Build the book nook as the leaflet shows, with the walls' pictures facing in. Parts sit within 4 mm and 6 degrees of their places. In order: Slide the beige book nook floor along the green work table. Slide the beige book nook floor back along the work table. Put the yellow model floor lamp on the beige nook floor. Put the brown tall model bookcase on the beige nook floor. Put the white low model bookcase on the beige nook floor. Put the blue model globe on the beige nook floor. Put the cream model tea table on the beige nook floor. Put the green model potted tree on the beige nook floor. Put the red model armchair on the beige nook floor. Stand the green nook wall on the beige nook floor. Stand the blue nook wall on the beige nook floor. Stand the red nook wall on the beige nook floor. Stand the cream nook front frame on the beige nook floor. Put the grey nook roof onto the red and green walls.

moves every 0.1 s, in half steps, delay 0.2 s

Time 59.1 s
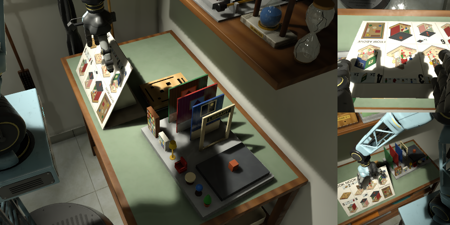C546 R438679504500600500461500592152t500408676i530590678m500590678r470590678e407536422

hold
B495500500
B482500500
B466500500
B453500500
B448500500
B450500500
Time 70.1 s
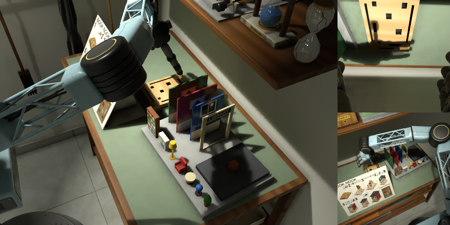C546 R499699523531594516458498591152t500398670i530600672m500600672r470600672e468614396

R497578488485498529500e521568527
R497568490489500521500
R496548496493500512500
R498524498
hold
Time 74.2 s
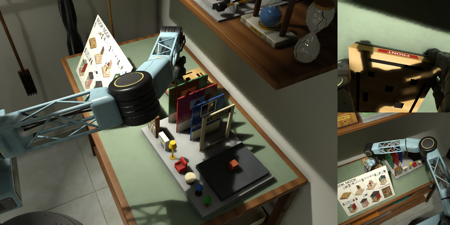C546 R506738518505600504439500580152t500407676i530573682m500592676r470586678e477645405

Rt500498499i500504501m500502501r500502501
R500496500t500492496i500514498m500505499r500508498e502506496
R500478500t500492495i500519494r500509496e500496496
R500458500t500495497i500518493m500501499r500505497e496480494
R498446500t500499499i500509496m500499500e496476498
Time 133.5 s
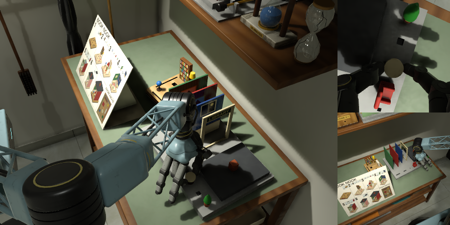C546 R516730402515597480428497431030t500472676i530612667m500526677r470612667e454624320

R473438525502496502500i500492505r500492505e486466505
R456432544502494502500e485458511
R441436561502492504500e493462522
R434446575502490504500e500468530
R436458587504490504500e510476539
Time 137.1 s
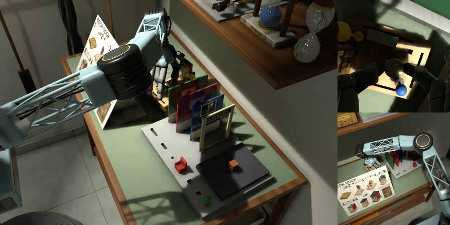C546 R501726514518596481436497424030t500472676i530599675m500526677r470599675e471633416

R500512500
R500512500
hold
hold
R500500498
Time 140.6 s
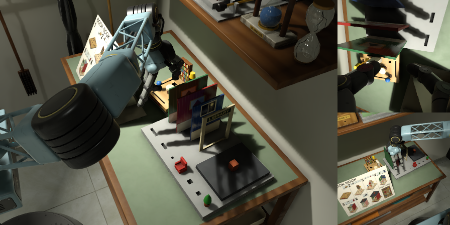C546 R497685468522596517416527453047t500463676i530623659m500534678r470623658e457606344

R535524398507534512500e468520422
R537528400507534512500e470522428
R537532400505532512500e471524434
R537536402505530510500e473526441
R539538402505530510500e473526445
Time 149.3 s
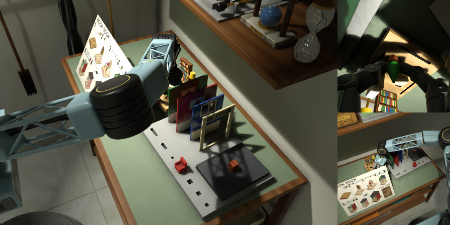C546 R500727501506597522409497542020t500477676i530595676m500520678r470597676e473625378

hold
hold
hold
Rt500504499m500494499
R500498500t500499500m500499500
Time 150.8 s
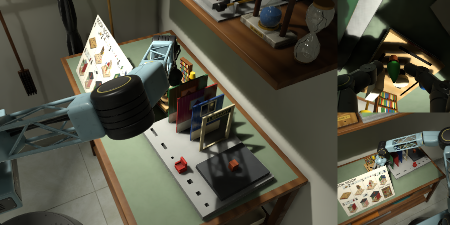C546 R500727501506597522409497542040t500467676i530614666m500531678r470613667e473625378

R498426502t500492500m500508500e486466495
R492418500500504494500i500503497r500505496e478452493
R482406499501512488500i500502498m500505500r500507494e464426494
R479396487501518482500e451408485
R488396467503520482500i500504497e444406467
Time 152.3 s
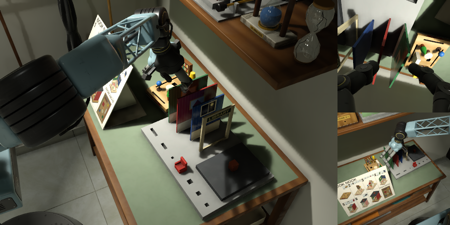C546 R505683462526595520432503573054t500460676i530625657m500538678r470624657e446590346

R505554402500512508500e481518439
R509562408498512508500e489524445
R516570415498514508500e496530454
R522572419498514508500
R522576421498512508500
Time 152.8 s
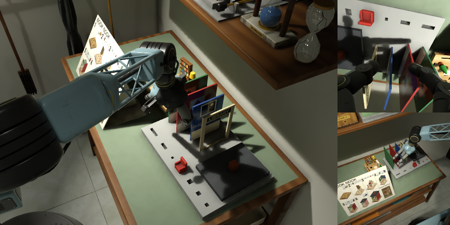C546 R506696436521596517441499580054t500460676i530625657m500538678r470624657e440594328

R522576427498510506500
R517570445498508504500e509534474
R512560467498506502500
R507542484
R502518494500502500500
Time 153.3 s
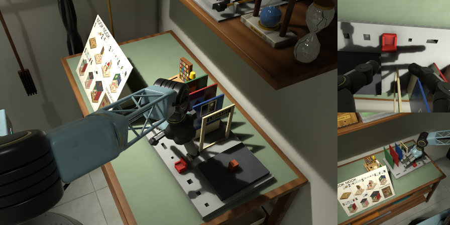C546 R511715418517598514449497586054t500460676i530625657m500538678r470624657e441603319

hold
hold
hold
R498512500t500502500m500498500
R496526498t500506500m500495500
R496536498498500502500m500495500
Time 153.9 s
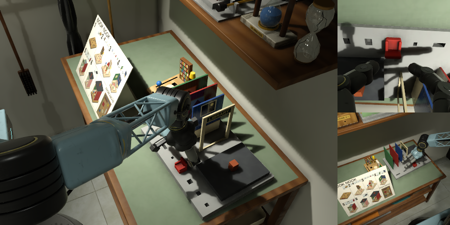C546 R512719417517598514450497586054t500460676i530625657m500538678r470624657e442605318

R496534498t500506500m500495500e514520501
R498528500t500506500m500495500
R498520498t500506500m500495500
R500510500t500506500m500495500
Rt500506500m500495500
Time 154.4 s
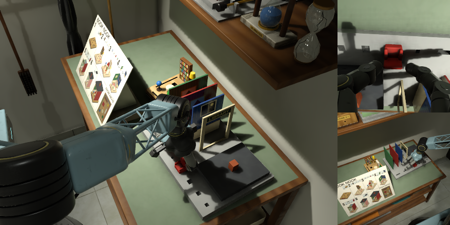C546 R511727416516598513450497586041t500467676i530625657m500532678r470624657e445609319

Rt500502500m500495500
Rt500503499i500499501m500496499
Rt500508497i500495505m500488496r500497502
Rt500514495i500493506m500481493r500493506
Rt500514495i500493506m500479493r500490508
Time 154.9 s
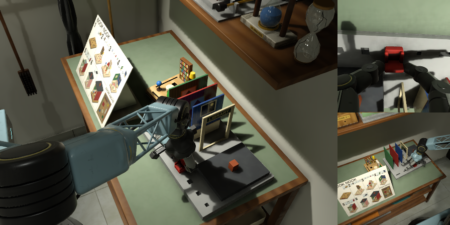C546 R511728416516598513450497586032t500472676i530624657m500527678r470624657e445609319

Rt500514495i500492506r500492506
R500496500i500492506m500479493r500494504
R500484500i500492506
R498470500i500492505r500501500
R496456504i500492505
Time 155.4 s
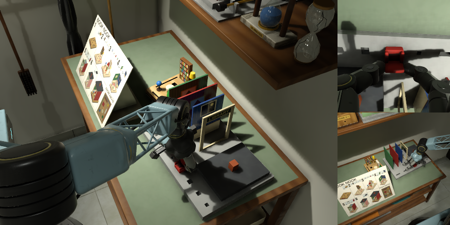C546 R511728416516598513450497586030t500473675i530613667m500527678r470607671e445609319

R494446508502500500500e482478495
R487430523502498498500i500494503r500499500e478472499
R476418539504496498500r500496502e476464507
R471412559506496496500i500496502r500495503e479458517
R473412569506496496500i500496502r500494503e483460521
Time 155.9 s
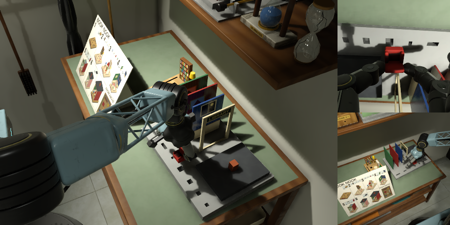C546 R509714419517597514449496586030t500473675i530602673m500527678r470607671e441603319

R476414575506496496500e490466530
R480418581506496496500e494468534
R484422585506498494500i500497501r500496502e502470540
R488426587506498494500
R489430592506498496500
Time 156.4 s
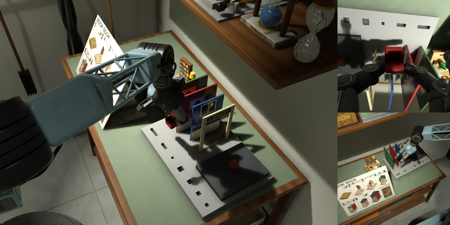C546 R503691438520596520446494584030t500473675i530598675m500527678r470600674e437593325

R491436596506498496500
R491450606504498494500e519482567
R492468610504498492500e524488575
R494498612504498492500e530494582
R497524608504498492500e536502588
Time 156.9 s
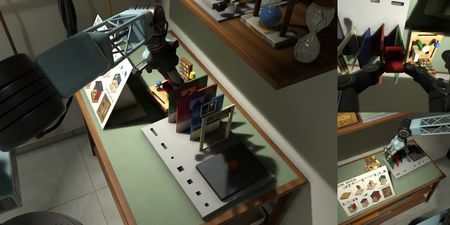C546 R500675464524594524445493583030t500473675i530595676m500527678r470597676e439586340

R501548604502498494500e542514590
R505562598500498496500e546526590
R507570594498498498500e549538593
R509570593496498500500e549546595
R511572593496498504500e551556599
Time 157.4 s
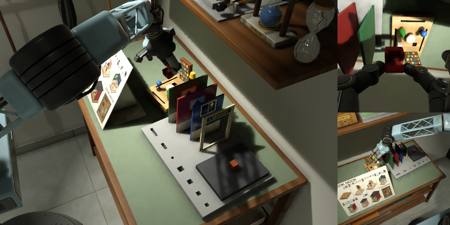C546 R500685491528593525443495582030t500473675i530595676m500527678r470597676e450588364

R515572593494498508500e549564601
R520574589492498510500e547574602
R524576587492498510500e541580602
R526578579492498510500e533584598
R525580569492500510500e526582589
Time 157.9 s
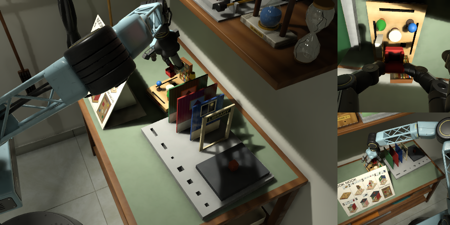C546 R504703515522596520442496581030t500473675i530595676m500527678r470597676e463603390

R520572547496500506500e519566563
R513560525498500502500e512544535
R506534506500500500500
hold
hold
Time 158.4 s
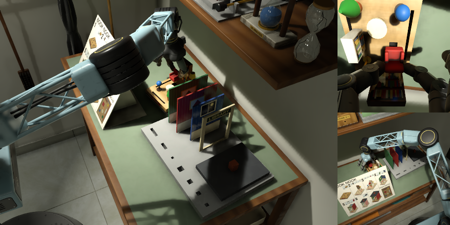C546 R508721529515598515442497581030t500473675i530595676m500527678r470597676e469622410

hold
hold
hold
R500506496500500502500
R500512492500498504500
R500516494
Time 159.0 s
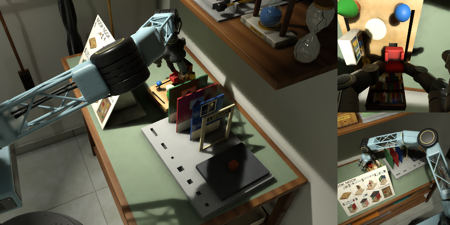C546 R508721529515598515442497581030t500473675i530595676m500527678r470597676e469623410

R500512498
R498512500
R500514500
R500516500
R500520500
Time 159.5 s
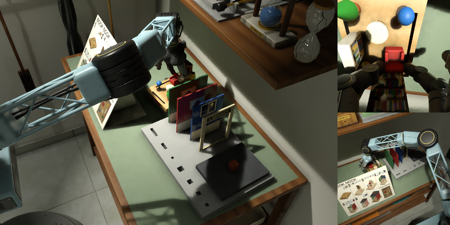C546 R509724528514598515441496581030t500473675i530595676m500527678r470597676e470625410

R500518498
hold
hold
hold
Rt500509498i500499500m500483495r500499500
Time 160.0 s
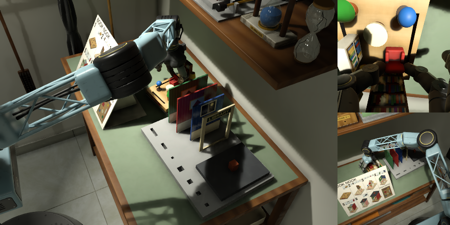C546 R508727528514598515441496581030t500474675i530595676m500527678r470597676e470626410

R500498498t500503499i500499500m500494498
Rt500500499i500501500m500501500r500501500
Rt500500499i500501500r500501500
Rt500499500
Rt500499500m500500499
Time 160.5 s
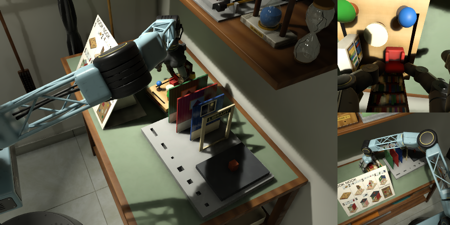C546 R509727528513598515441495581032t500473675i530595676m500528678r470596676e470626410

Rt500497500m500502500
R498496500t500492500i500509495m500506500r500509495
R498482500t500492500i500517491m500506500r500516491
R500466500i500517490m500504500r500520487e496488496
R500458500i500516489m500501500r500517488e496486496
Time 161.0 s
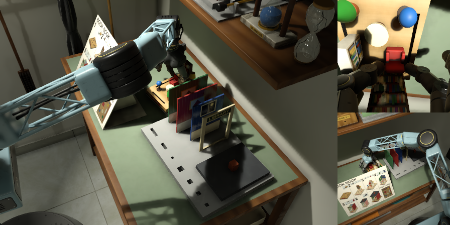C546 R509727528514598515441496581039t500469675i530597675m500531678r470599675e470625410

R500462500i500513490r500510492e496486496
R500476500i500510492r500509492
Ri500506495r500505496
Ri500503497r500504496
hold
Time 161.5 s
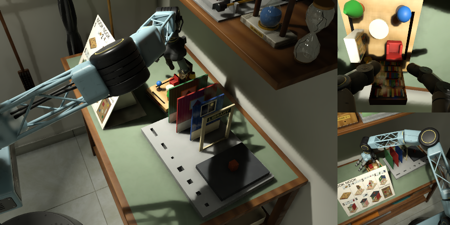C546 R508718528514598515441496581048t500463675i530622659m500535678r470621660e469622409

R498496498t500501500m500498500
R495478486t500504500m500495500
R492458470502502496500t500508500m500492500
R487440443506504492500t500510500m500495500
R484434421508504490500t500504500m500495500e477426403
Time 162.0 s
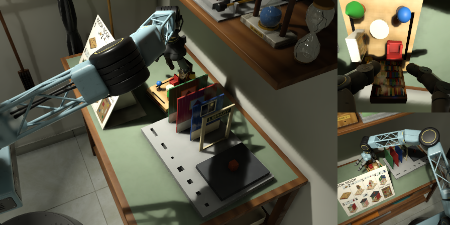C546 R508717527514598515441496581046t500464675i530624657m500533678r470625657e469621408

R483432407511504489500t500504500m500496500e469426390
R485432405511504489500t500501500i500500501m500496499r500499501e461426390
R485430405508502490500t500506499i500496504m500490497r500495505e453426394
R487428405508502492500t500501500i500501500m500499500r500500501e447430397
R491430405508504492500t500502500i500499500m500497500r500499500e443440399
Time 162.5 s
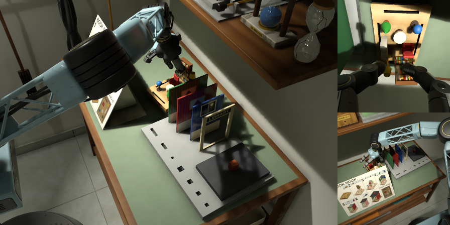C546 R505700507524595522444495582030t500472675i530624657m500525678r470625657e461602384

R495434406508504492500t500499501i500502498m500503502r500502498e441448401
R499454402506504494500i500502498m500502501r500503497e445462401
R505478402506504496500e453478407
R510508428506502498500
R512526459504502500500m500501500r500504496
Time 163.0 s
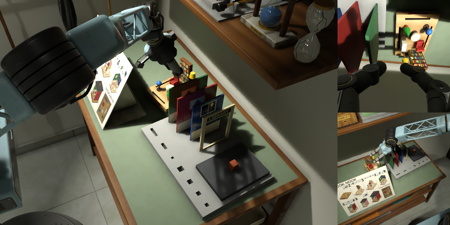C546 R502683483532590528446493584025t500474676i530621660m500523678r470621660e446586358

R511524487
R504510496
R500500500500500500500r500504496
hold
R500500500
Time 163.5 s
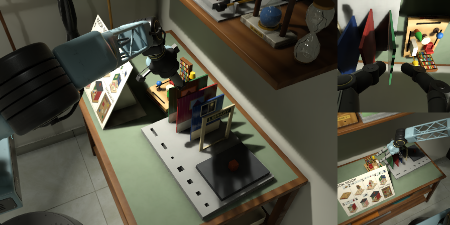C546 R505687472533589531447491584027t500473676i530622659m500524678r470622659e443586348

hold
R500502500t500502500i500502498m500498500r500503497
R508512504t500505500m500495500
R516524509
R521534511t500505500m500495500
R523536511t500505500m500495500
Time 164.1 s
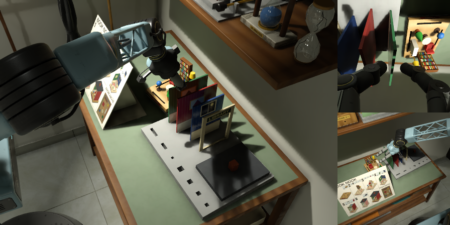C546 R505688472533589531447491584022t500476676i530622660m500521678r470621660e444587349

R517528511t500505500m500495500e523522511
R512520507t500505500m500495500
R506510502t500505500m500495500
Rt500505500m500495500
Rt500505500m500495500
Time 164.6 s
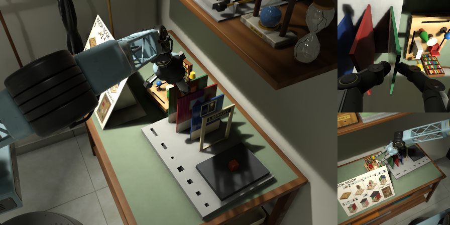C546 R510696475533589531447490584008t500483676i530622660m500514678r470621660e450592352

Rt500501500m500499500
Rt500507497i500501499m500488495r500502498
Rt500514493i500498502m500477488r500498502
Rt500519490i500494505m500470483r500494505
Ri500492506m500472484r500492506
R500498500t500519491i500492506m500471484r500492506
Ri500493505r500494504
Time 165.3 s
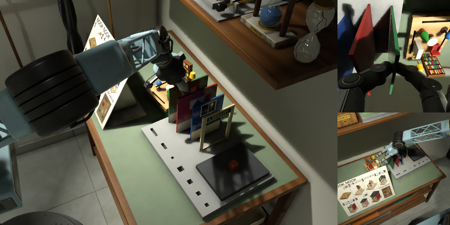C546 R510696475533589531447491584000t500487675i530618663m500510678r470617664e450592352

Ri500493505r500494504
hold
R500492500r500494503
R500478500i500500499
R500466500i500501499r500496502
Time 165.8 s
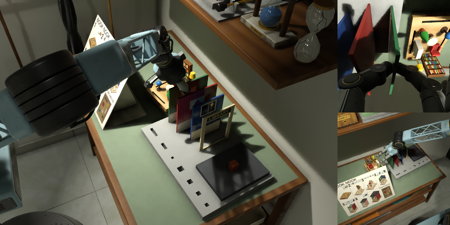C546 R510696475533589531447490584000t500487675i530607671m500510677r470607670e450592352

R498462500i500500499r500494503
R494460506i500495503r500494503
R487452515e490488501
R476442531502498500500i500493504r500496502
R466434544502496500500i500496502r500496501
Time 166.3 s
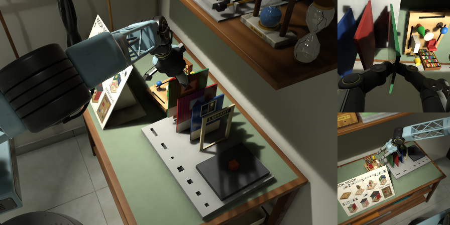C546 R509687476533589531447490584000t500487675i530604672m500510677r470599675e447589352

R455432558502496498500
R449434567502494498500e488474533
R446448573504494500500i500498500e496484538
R448468579506494500500e502490546
R446490585506494500500i500497501e507496554
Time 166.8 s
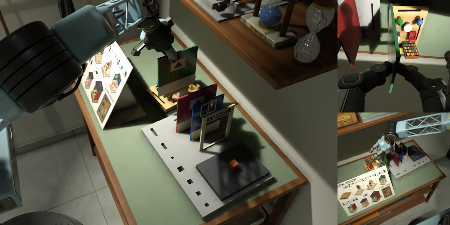C546 R499670490532588534443489582000t500487675i530599675m500510677r470594676e443583358

R443506589506494502500e513500559
R450522586508496502500e515506563
R457536588508496498500e517510569
R478546581504496494500
R507556568501498488500
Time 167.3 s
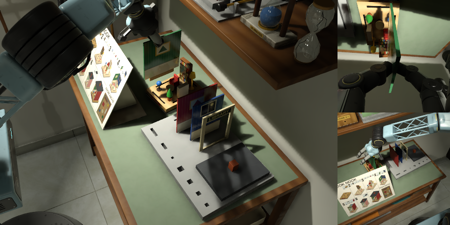C546 R485671512530587540440484579000t500487675i530596676m500510677r470594676e446582372

R524556545499498486500
R523550523499500488500e512514541
R516534505e509512518
R510516499
R504502498500500498500
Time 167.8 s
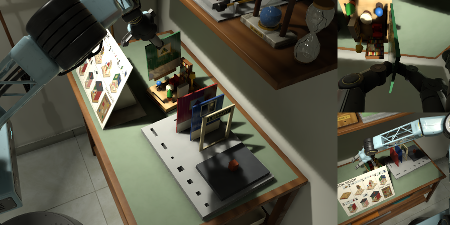C546 R487684525537584539438490578000t500487675i530596676m500510677r470594676e449586389

hold
R500500498
hold
hold
hold
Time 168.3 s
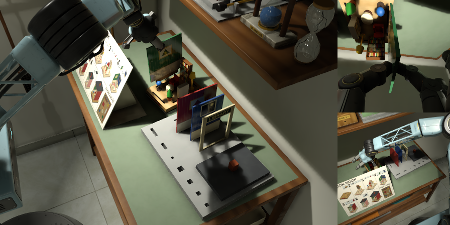C546 R488685525537584539438491578000t500487675i530596676m500510677r470594676e450586390

R502510494500498500500
R506518490
R506516490502498500500
hold
hold
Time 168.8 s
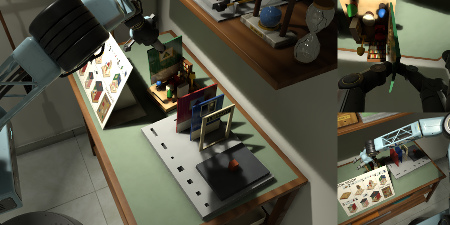C546 R489688524537584540438491578000t500487675i530596676m500510677r470594676e450587390

hold
hold
hold
R498502500
R498504502
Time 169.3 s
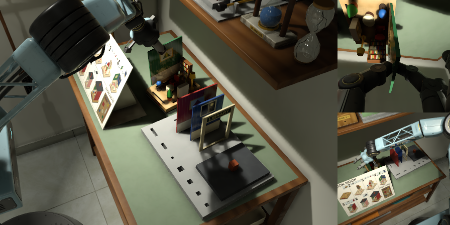C546 R489688524537584540437490577000t500487675i530596676m500510677r470594676e451587389

R498508502
R498508500
R496508496
R494504494
R494502496
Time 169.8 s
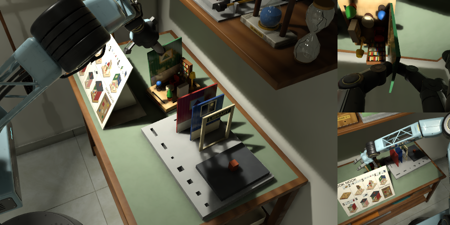C546 R489690524537584540437490577000t500487675i530596676m500510677r470594676e451588390

R496502498500500502500
R502504500498500502500
R506508502498500504500
R508512506498500504500
R510514506496500506500
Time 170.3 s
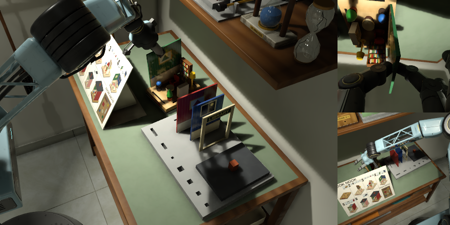C546 R488691523535585539437490577000t500487675i530596676m500510677r470594676e451588390

R512514507496500506500e520526509
R512512507e518524507
R506508502498500502500
R500504500
R498502500500500500500
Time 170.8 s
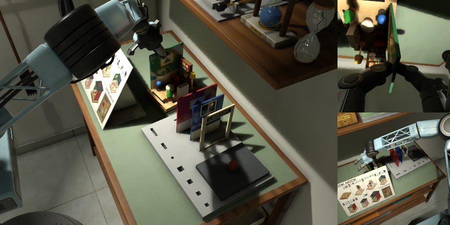C546 R491695525532587537438490578000t500487675i530596676m500510677r470594676e455593391

hold
Rt500514494i500499500m500478489
R500502500t500505498m500492497
Rt500499500i500501500m500500501
R500500500i500501500m500501500
Rt500499500
Rt500499500m500500499
Rt500497500i500503498m500503499r500504498
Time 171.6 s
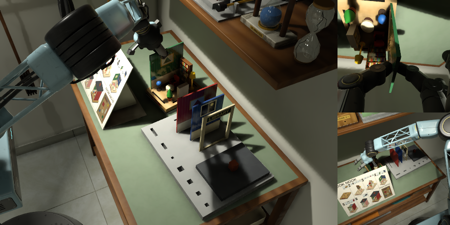C546 R491694525532587537438490578003t500486675i530596676m500513679r470594676e455594392

Rt500492500i500512494m500507499r500512494
Rt500488500i500519489m500511500r500516491
Rt500491500i500519488r500520488
R498490500t500499500i500515489m500501500
R498470500t500498500i500511492m500501500r500510493
R500452496i500507494m500501500r500508494
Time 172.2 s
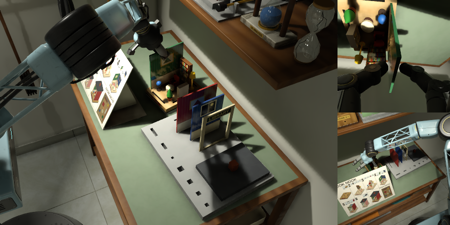C546 R491695525532587537438490578023t500476676i530613666m500522678r470610667e455593392

R505444488r500507495
R516452467500502498500i500502498e488482461
R529470435502504496500i500505496e487482439
R540484412502504496500e484480423
R545492402502504494500i500502498r500501499e480482417
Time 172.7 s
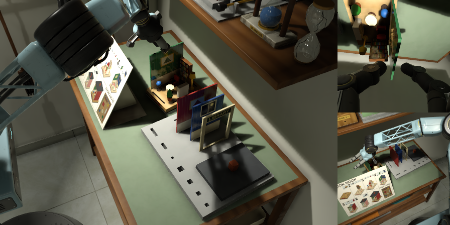C546 R492684522533587537438490578026t500474676i530621660m500524678r470625657e452589387

R545496402502504494500
R547500400502504494500
R547498400502504494500r500502498e476490421
R545500400502504494500e478496421
R545500400502504496500e476498423
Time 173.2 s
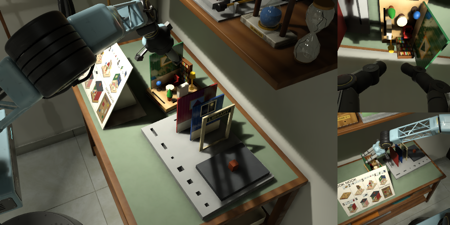C546 R503681498538584538440491580026t500474676i530624657m500524678r470623658e446584367

R545500400502504494500e474498427
R545502400502504494500
R547502400502504494500
R547504404504504494500e475508433
R543510408504504494500e481516435
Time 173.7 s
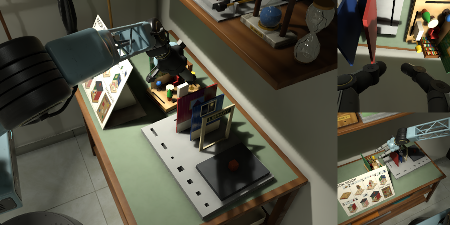C546 R515681472544581539443492582026t500474676i530624657m500524678r470623659e440583347

R538518424502504496500
R532526452
R523526479500502498500
R512516495
hold
